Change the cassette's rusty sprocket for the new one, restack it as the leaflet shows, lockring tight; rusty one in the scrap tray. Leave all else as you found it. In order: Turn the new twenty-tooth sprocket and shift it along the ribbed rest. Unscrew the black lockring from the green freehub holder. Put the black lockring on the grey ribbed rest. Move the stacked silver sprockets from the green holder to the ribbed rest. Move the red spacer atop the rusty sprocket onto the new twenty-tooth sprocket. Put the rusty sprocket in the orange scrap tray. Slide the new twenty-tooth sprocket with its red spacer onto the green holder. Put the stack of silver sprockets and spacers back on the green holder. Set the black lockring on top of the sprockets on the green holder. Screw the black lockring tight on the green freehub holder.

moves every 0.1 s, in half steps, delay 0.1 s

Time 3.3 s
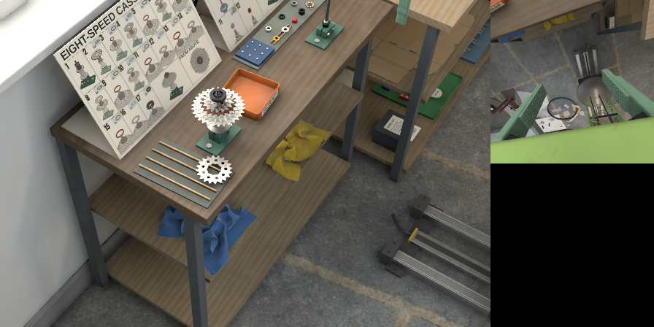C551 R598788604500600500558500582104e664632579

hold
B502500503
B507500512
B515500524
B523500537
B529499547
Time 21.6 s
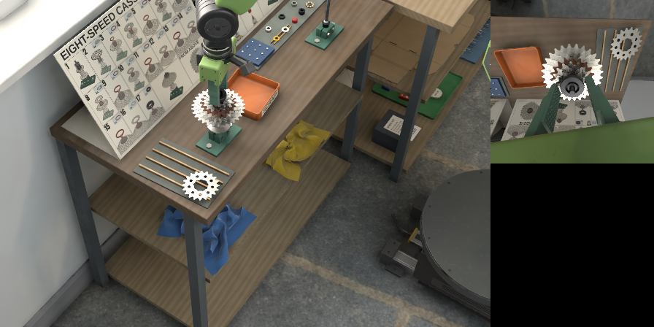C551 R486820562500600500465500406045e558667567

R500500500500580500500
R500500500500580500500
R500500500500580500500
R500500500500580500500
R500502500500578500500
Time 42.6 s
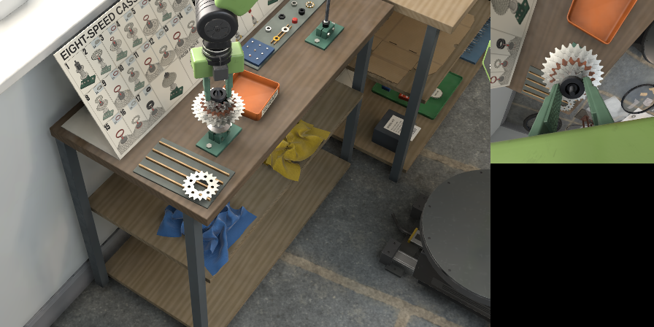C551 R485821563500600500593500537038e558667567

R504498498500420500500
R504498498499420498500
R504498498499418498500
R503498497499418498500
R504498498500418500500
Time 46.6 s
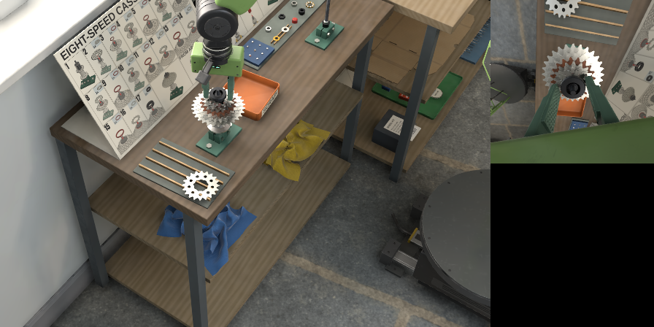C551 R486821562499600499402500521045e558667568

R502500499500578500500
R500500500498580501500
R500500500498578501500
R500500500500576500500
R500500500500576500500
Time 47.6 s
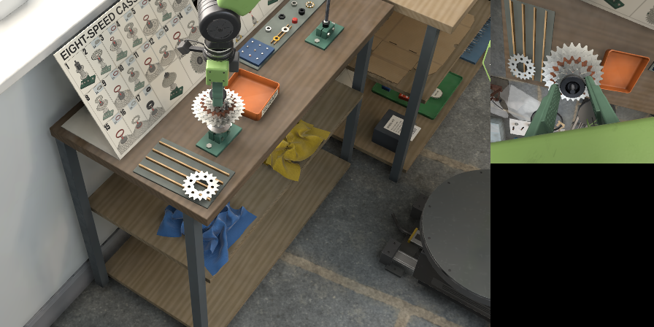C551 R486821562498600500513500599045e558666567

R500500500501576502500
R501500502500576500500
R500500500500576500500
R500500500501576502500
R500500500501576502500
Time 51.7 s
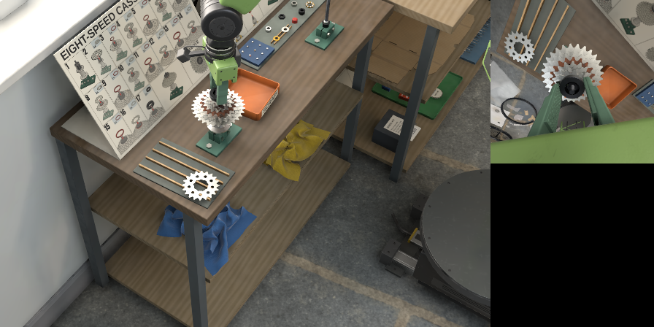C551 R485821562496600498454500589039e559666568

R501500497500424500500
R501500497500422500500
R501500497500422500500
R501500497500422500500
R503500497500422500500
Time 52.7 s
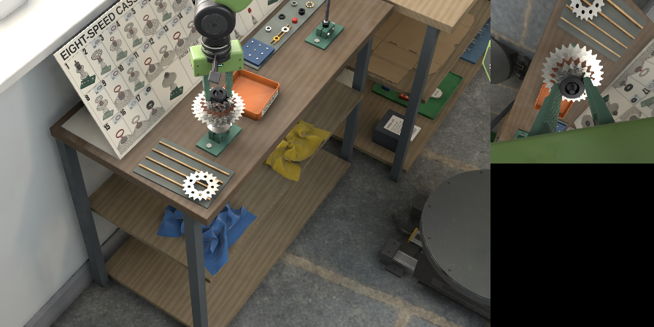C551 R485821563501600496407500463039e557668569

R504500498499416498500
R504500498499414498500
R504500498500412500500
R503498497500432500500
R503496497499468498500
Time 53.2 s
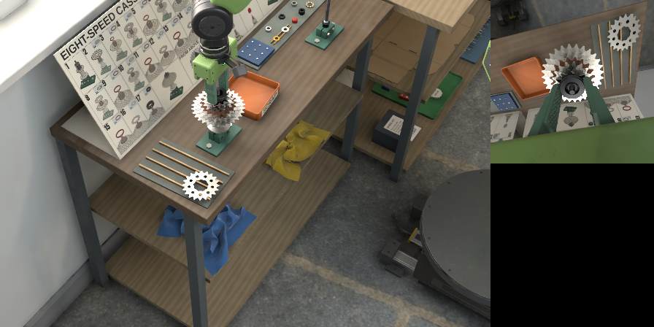C551 R485821562503600499461500408039e557668568

hold
hold
hold
R502478499500502500500
R502456499500510500500
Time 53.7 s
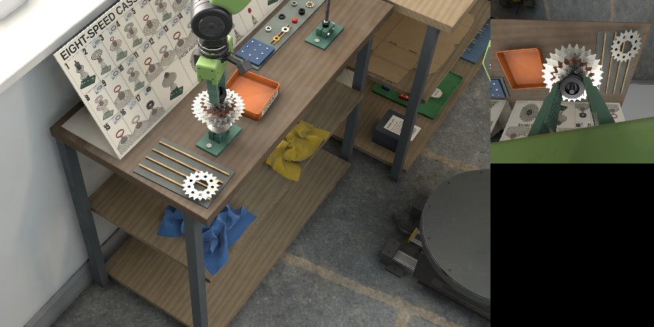C551 R486819562504600499467500405039e558667568

R500440496500526500500
R494438492499544498500
R483450482500556500500
R474466472500564500500
R469484466500568500500
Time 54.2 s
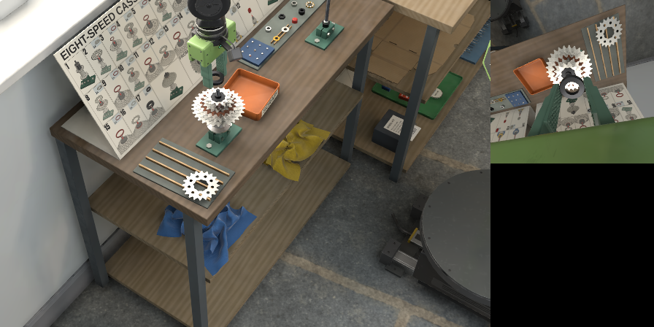C551 R483805559503600497435500424039e564661568

R469494466500568500500
R468500464500568500500
R468506464500568500500
R469510466500568500500
R470516468498568501500
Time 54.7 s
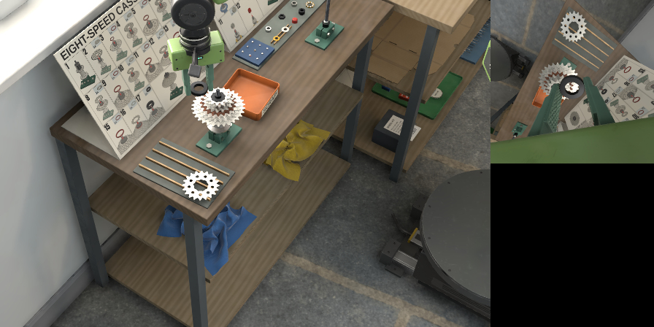C551 R474805549501600496401501486039e560666561

R471522470498568501500
R474526472500568500500
R477530473501568502500
R480536476501568502500
R483538482500568500500
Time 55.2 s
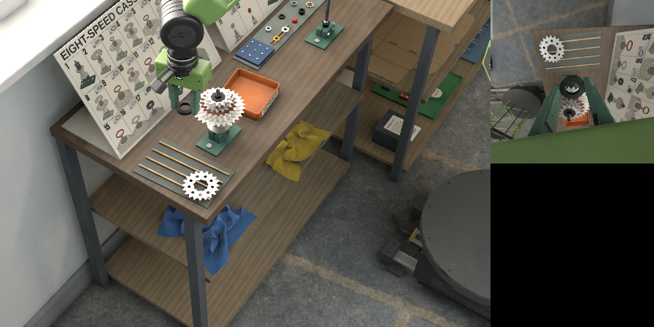C551 R467812542498600496410500544039e555671557

R484542485500568500500
R485544487500568500500
R489542490500568500500
R492546493500568500500
R495546494501568502500
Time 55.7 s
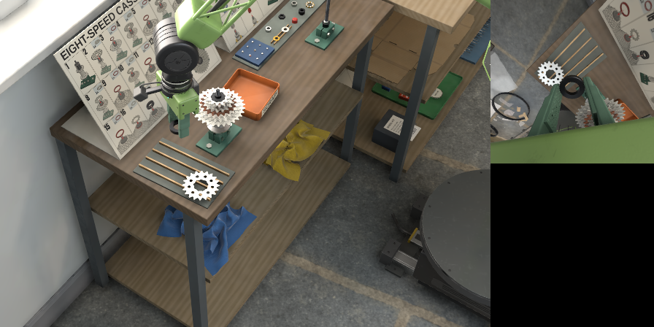C551 R464823538497600498455500590039e549680553

R496544495501568502500
R497546497498568501500
R495548498498568501500
R497552499500566500500
R499564498500562500500
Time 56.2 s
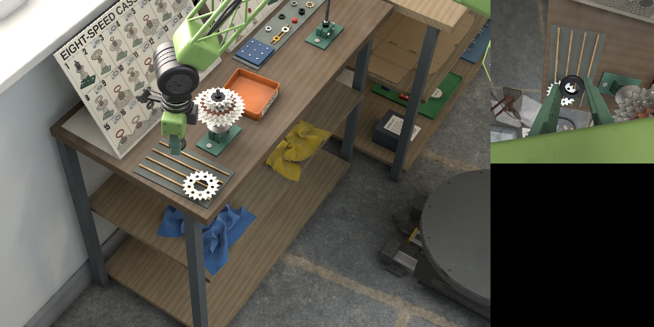C551 R462836537496600501519500598039e543688551

R500574500500556500500
R501568502500536500500
R500554500500514500500
R502534499
R500522500
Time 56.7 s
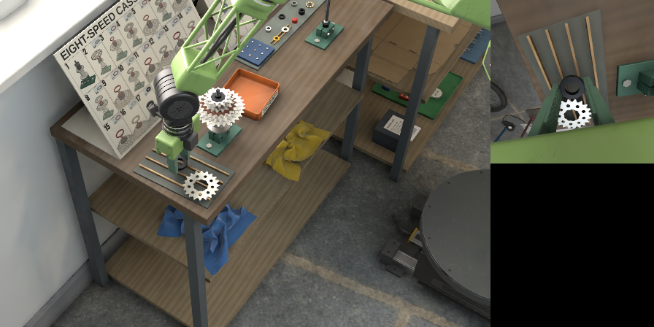C551 R462853537497600502551500586039e536699549

hold
R500502500
hold
hold
R500500500500502500510
R500500500500502500507
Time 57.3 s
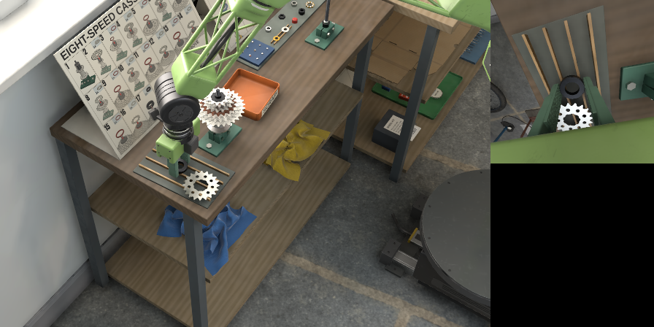C551 R462855537496600502551500586039e535701549

hold
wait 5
R501500502
hold
hold
hold
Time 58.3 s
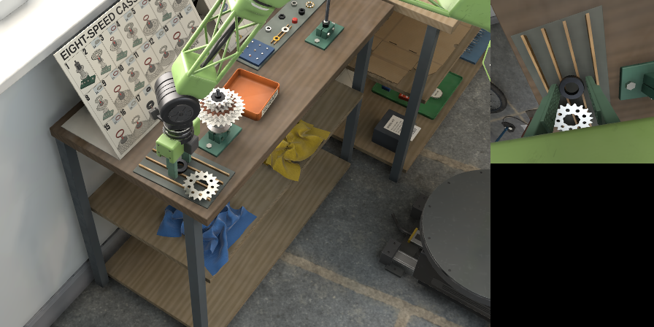C551 R462855537496600502552500585046e535701549

R502476499
R502446499
R503414501500498500500
R502396504500496500511
R510386511500494500500
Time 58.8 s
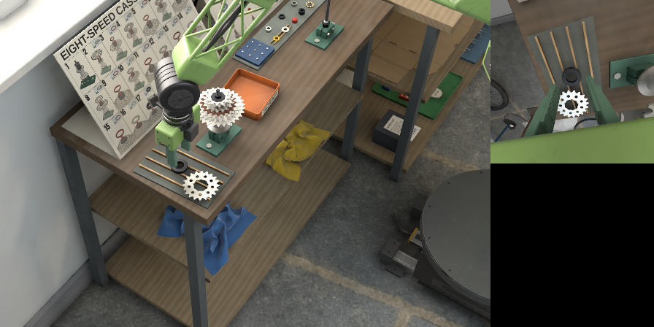C551 R463838537496600502551500586047e542690550

R517388518500494500515
R523402527500494500500
R531416534500496500505
R541436545501496497500
R548452552502494499506
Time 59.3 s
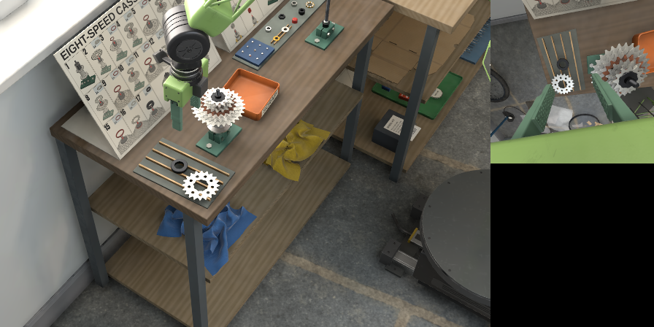C551 R471813546496600502546500589067e556670557

R557472562500494500500
R562490568499496498503
R553514557499496498500
R539536541
R522556523502498499500
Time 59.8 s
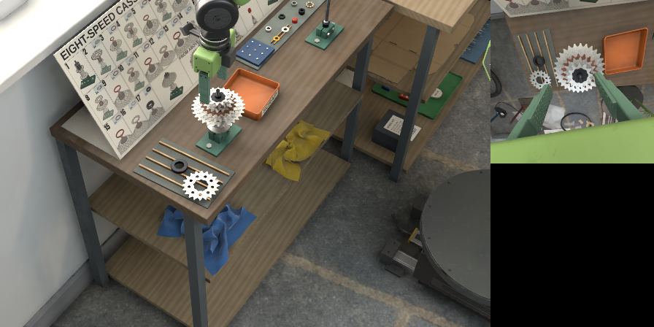C551 R484812560496600501542501591076e563662565

R507566510
R501552502
R501530502
R500512500
R499504498500500500489
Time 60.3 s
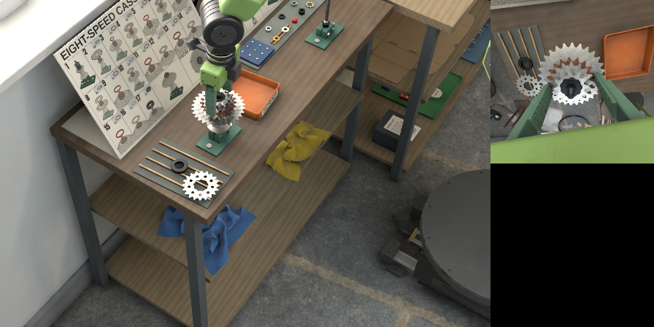C551 R486824563496600502542500591076e557668566

hold
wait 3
R500500500500500500494
hold
hold
R500486500
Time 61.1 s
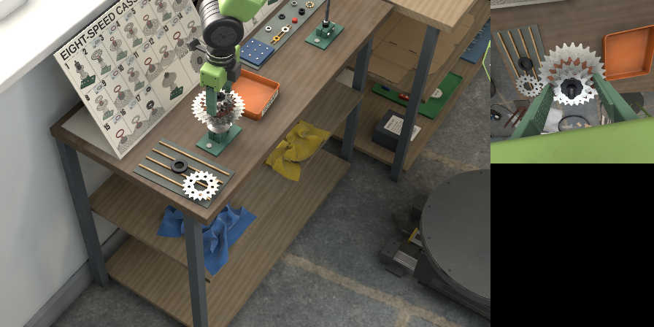C551 R486824562496600502542500591070e557668566

R500470500
R500456500
R500452500
R497452497
R489454494500502500500
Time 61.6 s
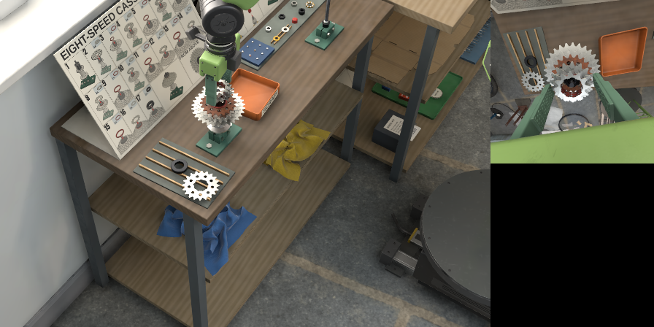C551 R486815562496600502542500591070e561663567

R475464489
R461474483500502500500
R449486475500502500500
R442494470500502500500
R438500467500504500500
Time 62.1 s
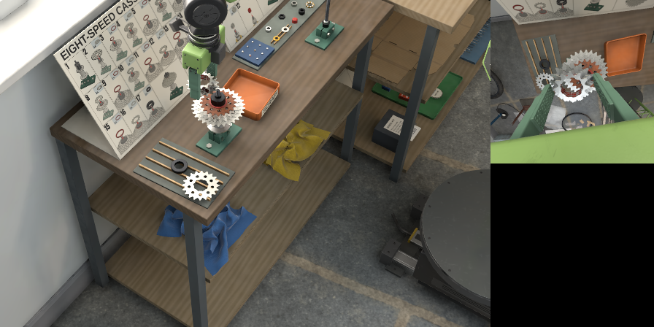C551 R474807557497600502544500590070e560665564

R439504469
R441510472499502503500
R444516473499504503500
R449524475
R454532477500502500500
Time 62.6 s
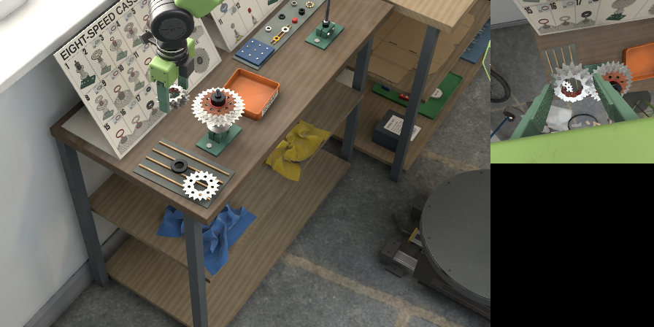C551 R458810549496600502547500588070e551676559

R459540479500502500500
R465546481500504500500
R469554486
R475560489501502502500
R481564491499504503500
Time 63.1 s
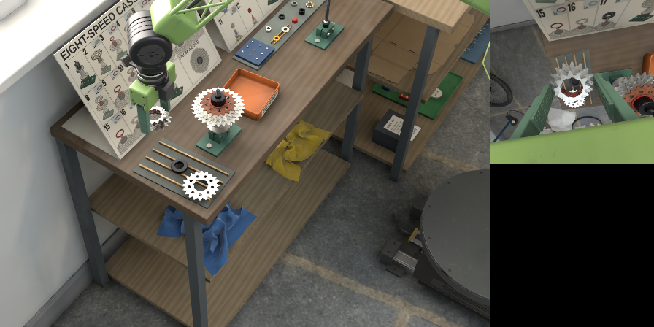C551 R450823544497600502549499587070e543687556

R486566493
R489570496500502500500
R492570497500502500500
R495566498500502500500
R500562500500502500500
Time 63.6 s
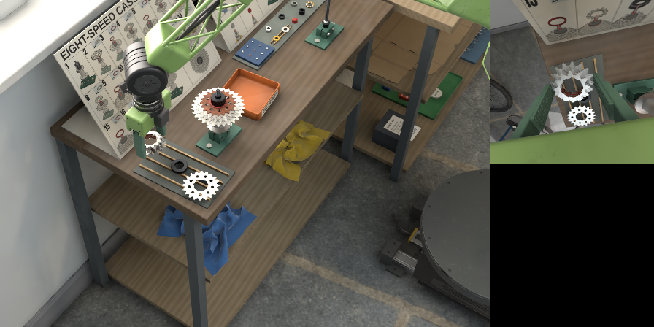C551 R446841543496600502551500586070e535700554

R500552500
R500540500
R500526500
R500516500
R500508500
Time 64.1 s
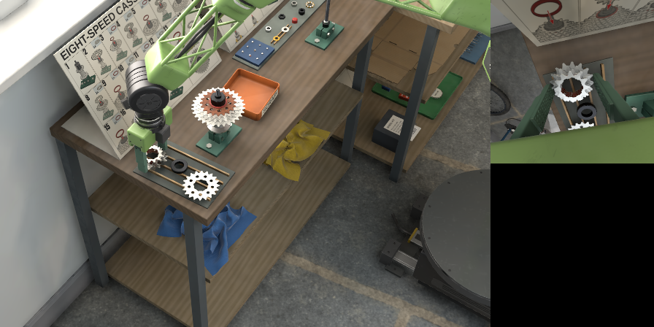C551 R446853543497600502552500586070e530709553

hold
hold
R500500500500500500510
R500500500500500500509
hold
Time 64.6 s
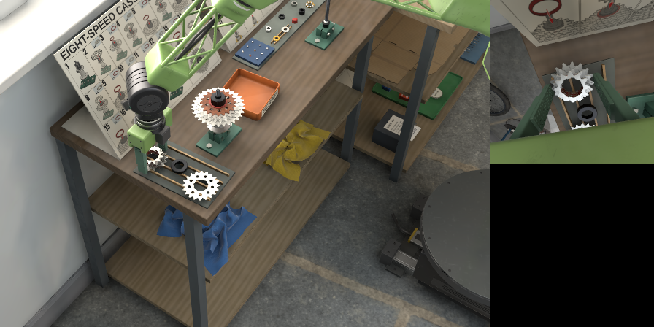C551 R446854543496600502552500586075e530709553

hold
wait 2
R500476500
R500450500
R503418501
R506400504500498500490
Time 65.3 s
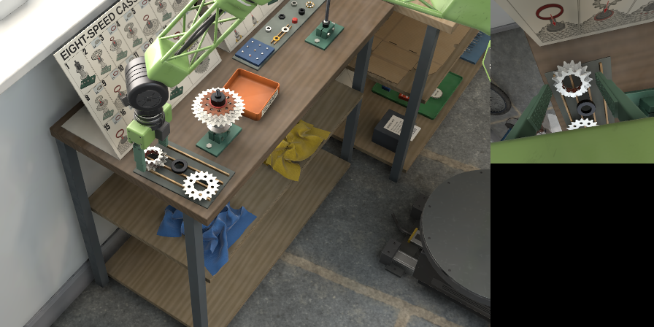C551 R446846543496600502552500586079e533703554

R514390507500496500500
R523394511500494500485
R534408517
R545420521500496500496
R554438526
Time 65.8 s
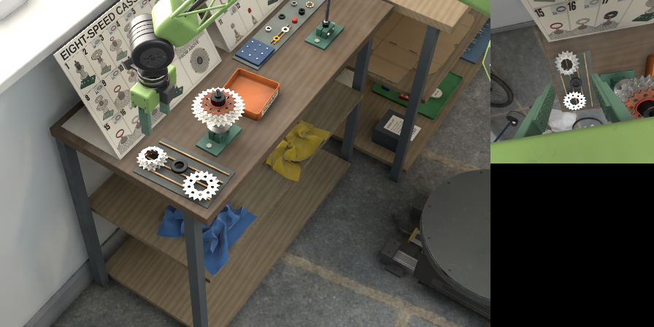C551 R451821545496600502549500587064e544685557

R563452532501496497494
R575470538501494497500
R583482541500494500495
R588496543500496500500
R586510544499496498500
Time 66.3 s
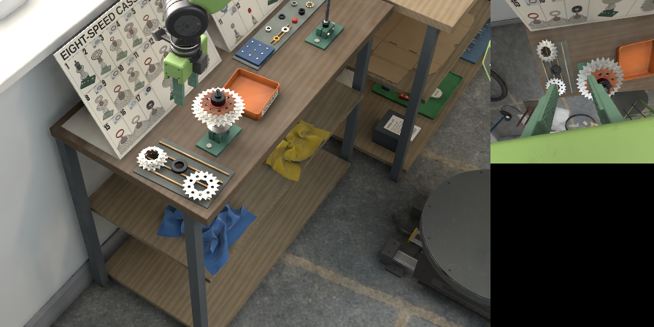C551 R473809556495600502544500590049e560665564

R566528533
R541544521501498497497
R519562509
R505568502
R500552500500500500500
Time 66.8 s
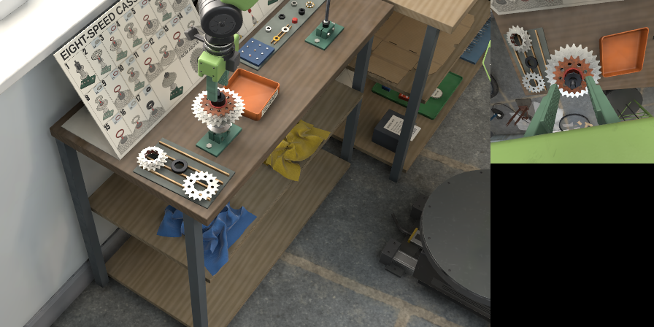C551 R485818562496600502542500591046e560665567

R500530500
R501510502
R500504500500500500489
hold
hold
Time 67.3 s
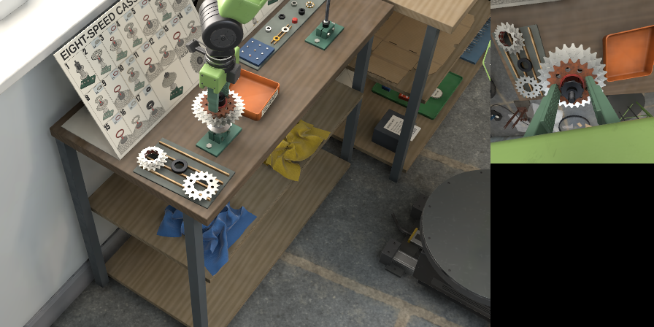C551 R486826562496600502542500591040e556669566

hold
hold
R498502501500500500495
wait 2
R500486500
R500468500
R500450500
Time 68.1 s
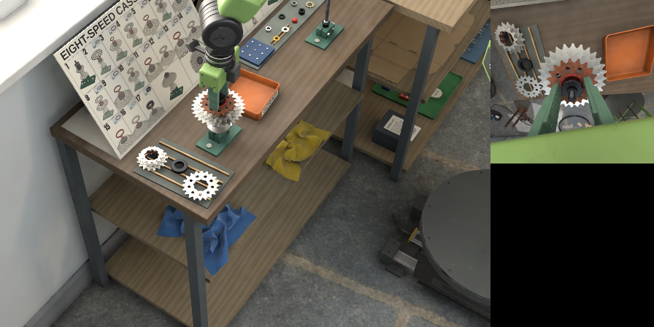C551 R486823562496600502542500591039e558667567

R499444498
R498444490
R494450477
R487464453
R482480433
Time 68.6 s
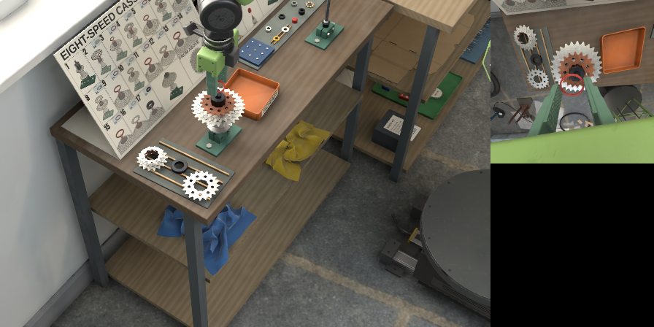C551 R485810559496600502542500591039e564661565

R481496421
R480506419
R480520423
R481532430
R486542441
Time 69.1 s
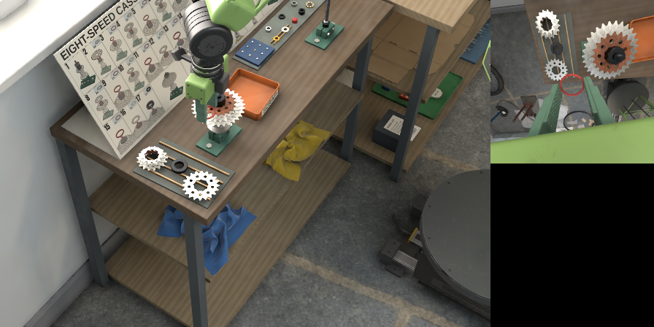C551 R479812536496600502542500591039e560667551

R487552449
R490566459
R491576467
R493582475
R494584483
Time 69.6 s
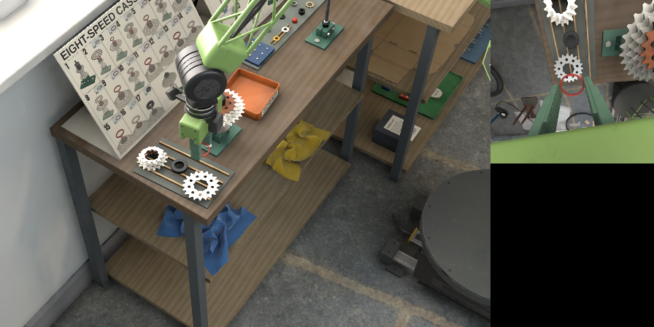C551 R476831525497600502542500591039e551680542

R497586488
R499582494
R499564498
R500542500
R501520502
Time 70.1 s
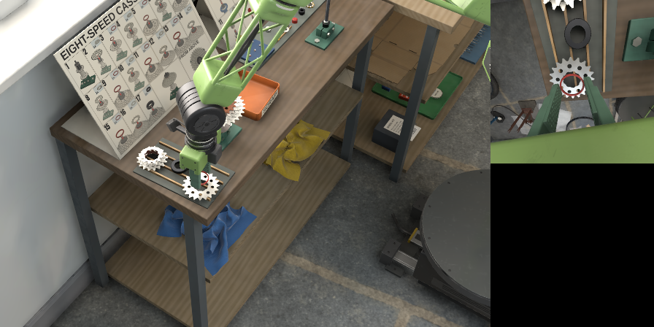C551 R476849523496600502542500591039e543691539

R500506500
hold
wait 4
R499508498
R499514498
R499516498
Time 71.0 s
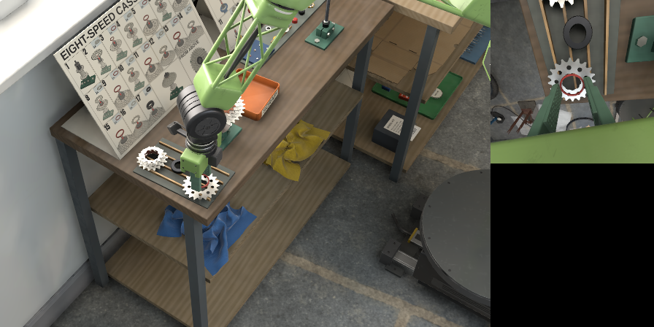C551 R476852523496600502542500591039e542694539

R500510500
R500506500
hold
hold
R500502500500500500510
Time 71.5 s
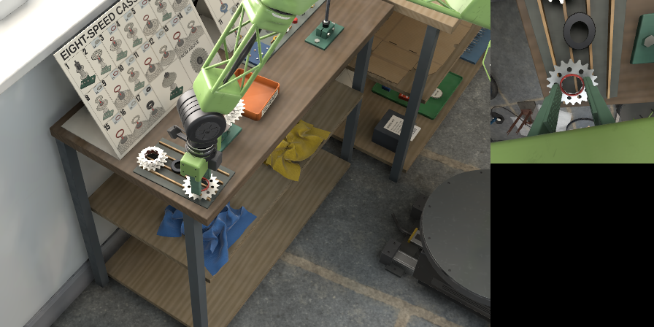C551 R476854523496600502542500591039e541695538

R500502500500500500504
R500500500
hold
hold
hold
R500478500
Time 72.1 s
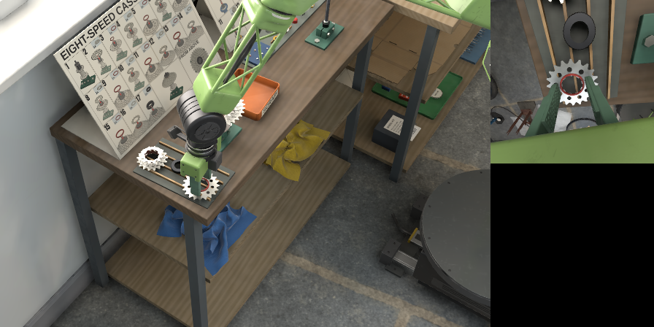C551 R476854523496600502542500591043e541695538

R500452500500498500500
R501420502500496500500
R502402504500492500513
R503394512500488500500
R506398522500486500519
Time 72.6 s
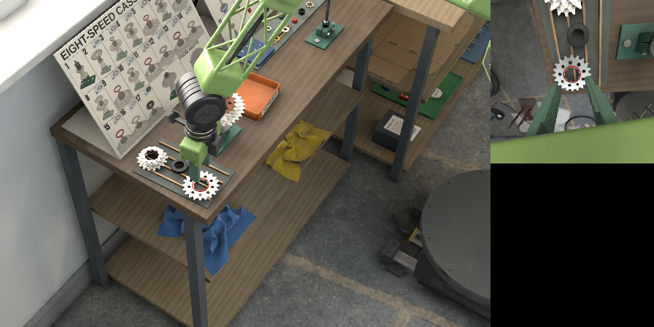C551 R476838523496600502539500592044e548684541

R508408532500484500500
R510418541500484500507
R514434553502486499500
R516450563502488499507
R519464575499488498500
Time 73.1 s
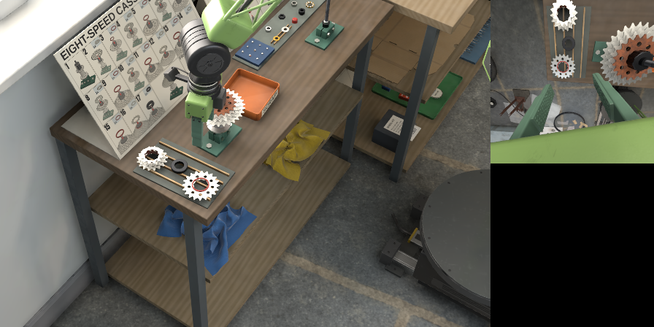C551 R478814533495600501526500597070e560668549

R522476585499486498509
R522494591500484500500
R523508588500486500504
R517528571500490500500
R511546543502492499500
